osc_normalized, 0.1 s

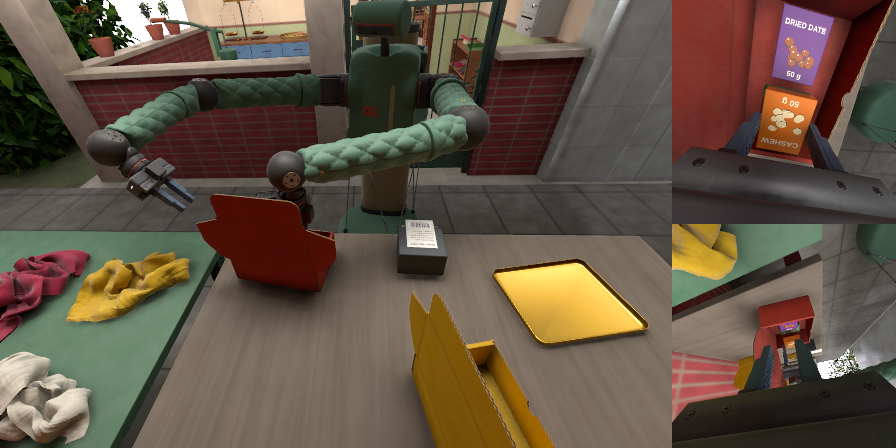R 939 -401 194, -2 71 -70, -100 -2 0, 30. L 928 -97 98, 0 0 -100, -100 0 0, 62. Base. Camera 1466 176 635, -74 -23 -63, -25 97 -6

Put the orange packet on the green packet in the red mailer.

[0.000, 0.000, 0.000, 0.000, 0.000, 0.000, 0.45, -0.001, -0.001, -0.056, 0.000, 0.000, 0.000, -0.05, 0.000, 0.000, 0.000]
